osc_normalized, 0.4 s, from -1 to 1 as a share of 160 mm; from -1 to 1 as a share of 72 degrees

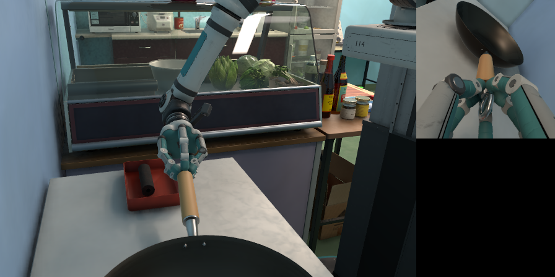R 661 -57 123, 35 90 -27, 87 -42 -25, 12, tips 0 -14 146, 14 -4 146, 9 11 147, -8 12 147, -14 -4 147. Base. Camera 965 550 480, -47 -79 -38, -86 50 2

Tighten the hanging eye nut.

[0.007, 0.002, 0.010, 0.212, 0.549, -0.164, 1.00, 0.000, 0.000, 0.000, 0.000, 0.000, 0.000, 0.000, 0.000, 0.000, 0.000, 0.000, 0.000, 0.000, 0.000, 0.000, 0.000, 0.000, 0.000]
